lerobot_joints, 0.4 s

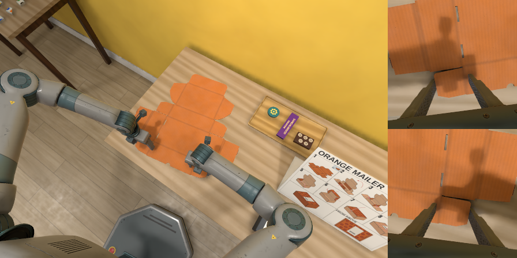R joints 75 37 -100 110 73 -74 76, 530 -148 15, 0 6 -100, -1 -100 -6, 79. L joints 91 32 -123 110 80 -57 80, 530 151 16, 0 -5 -100, 0 -100 5, 79. Torso joints 746. Base. Camera 347 -247 1042, 32 19 -93, 42 -91 -4
{"right_j1.pos": 75.3, "right_j2.pos": 36.9, "right_j3.pos": -100.0, "right_j4.pos": 109.9, "right_j5.pos": 72.8, "right_j6.pos": -73.7, "right_j7.pos": 76.3, "right_grip.pos": 62, "left_j1.pos": 91.3, "left_j2.pos": 32.0, "left_j3.pos": -122.8, "left_j4.pos": 110.1, "left_j5.pos": 79.6, "left_j6.pos": -56.5, "left_j7.pos": 80.2, "left_grip.pos": 62, "t1.pos": 745.5, "forward.pos": 0.0, "left.pos": 0.0, "turn_left.pos": 0.0}

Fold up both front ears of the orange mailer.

{"right_j1.pos": 78.2, "right_j2.pos": 36.5, "right_j3.pos": -97.6, "right_j4.pos": 112.5, "right_j5.pos": 76.4, "right_j6.pos": -76.1, "right_j7.pos": 77.9, "right_grip.pos": 61, "left_j1.pos": 94.8, "left_j2.pos": 32.0, "left_j3.pos": -120.3, "left_j4.pos": 112.6, "left_j5.pos": 83.4, "left_j6.pos": -58.9, "left_j7.pos": 80.7, "left_grip.pos": 61, "t1.pos": 745.6, "forward.pos": 0.0, "left.pos": 0.0, "turn_left.pos": 0.0}
